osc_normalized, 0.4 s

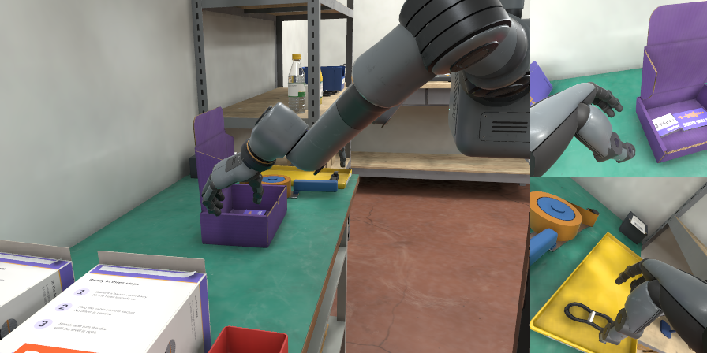R 468 -444 822, 0 0 -100, 100 -8 0, 54, tips 17 -1 124, 28 94 125, 6 44 75, -13 40 66. L 540 208 901, 6 -51 -86, -98 -18 4, 60, tips 17 -9 124, 27 -85 125, 6 -85 125, -16 -85 121. Base. Camera 209 1071 1199, 29 -92 -27, -96 -29 -3

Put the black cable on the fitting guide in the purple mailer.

[-0.001, 0.014, -0.217, -0.003, 0.001, 0.004, -0.12, 0.000, 0.000, 0.000, 0.000, 0.000, 0.000, 0.000, 0.000, 0.000, 0.000, 0.000, 0.000, 0.000, 0.000, 0.000, 0.000, 0.000, 0.000, -0.24, 0.000, 0.000, 0.000, 0.000, 0.000, 0.000, 0.000, 0.000, 0.000, 0.000, 0.000, 0.000, 0.000, 0.000, 0.000]
